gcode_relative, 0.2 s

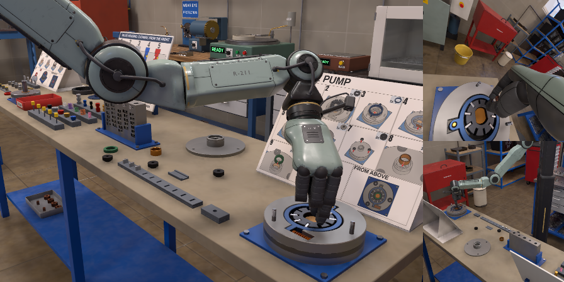R 711 115 79, 0 0 -100, 17 -99 0, 1, tips 21 42 149, 22 70 151, 8 54 76, -13 51 67. Base. Camera 622 -575 430, -14 94 -31, 99 15 0

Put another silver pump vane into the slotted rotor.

G91 G1 X0.5 Y-0.4 Z-0.8 A-0.2 B0.0 C-0.3 S0.0
